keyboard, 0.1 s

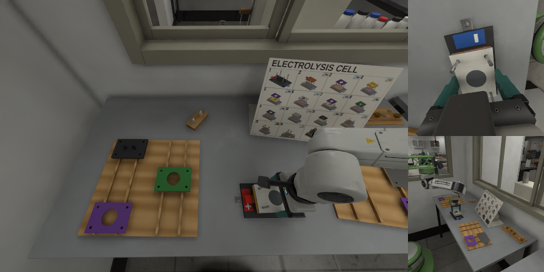R 232 477 65, 0 100 -1, 1 -1 -100, 83. Base. Camera 530, 0 85 52, 100 0 0

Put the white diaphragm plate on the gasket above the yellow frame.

> z11
